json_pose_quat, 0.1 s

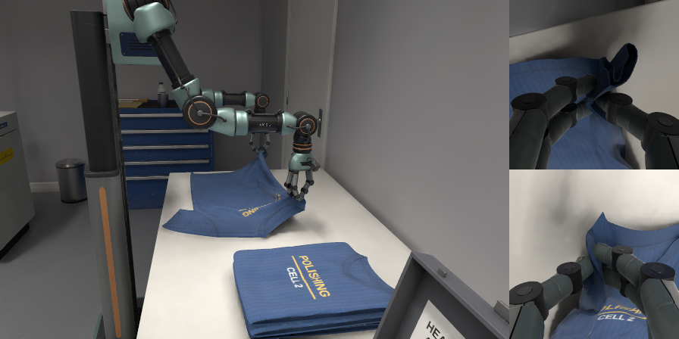R 521 -283 117, 1 0 -100, -94 -33 -1, 0, tips 0 -8 146, 12 6 148, -12 12 146. L 520 287 117, 0 0 -100, 95 -32 0, 0, tips 0 8 145, 12 -5 147, -12 -5 146. Base. Camera 128 -1332 559, 21 93 -31, 98 -22 2
{"right": {"position": [0.521, -0.283, 0.117], "rotation": [0.002, -0.815, 0.580, -0.002], "gripper": 0.000, "thumb": [0.000, -0.008, 0.146], "index": [0.012, 0.006, 0.148], "middle": [-0.012, 0.012, 0.146]}, "left": {"position": [0.520, 0.287, 0.117], "rotation": [0.001, -0.813, -0.582, -0.001], "gripper": 0.000, "thumb": [0.000, 0.008, 0.145], "index": [0.012, -0.005, 0.147], "middle": [-0.012, -0.005, 0.146]}, "base": [0.000, 0.000, 0.000]}

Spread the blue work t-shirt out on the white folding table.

{"right": {"position": [0.521, -0.283, 0.118], "thumb": [0.000, 0.021, 0.128], "index": [0.012, -0.021, 0.134], "middle": [-0.012, -0.007, 0.137]}, "left": {"position": [0.521, 0.287, 0.118], "thumb": [0.000, -0.020, 0.128], "index": [0.012, 0.018, 0.134], "middle": [-0.012, 0.017, 0.134]}}
